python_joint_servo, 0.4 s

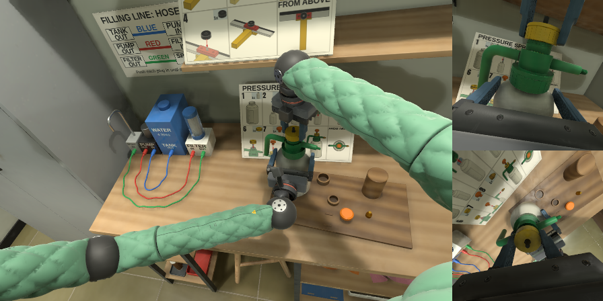R joints 73 50 -82 94 78 -86 -110, 826 -315 280, 0 0 -100, -43 -90 0, 48. L joints 31 -9 -64 70 -66 -62 -91, 821 -315 183, 100 -1 1, -1 -100 0, 105. Torso joints 941. Base. Camera 276 -404 842, 59 35 -73, 31 -93 -19
right.servo_j([1.268, 0.865, -1.430, 1.644, 1.359, -1.492, -1.920])
right.gripper.move(0.048)
left.servo_j([0.544, -0.153, -1.112, 1.219, -1.153, -1.077, -1.594])
left.gripper.move(0.105)
torso.move(0.941)
base.move(0.000, 0.000, 0.000)

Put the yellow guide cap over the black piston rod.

right.servo_j([1.266, 0.864, -1.431, 1.645, 1.357, -1.491, -1.918])
right.gripper.move(0.038)
left.servo_j([0.542, -0.154, -1.110, 1.218, -1.147, -1.077, -1.597])
left.gripper.move(0.090)
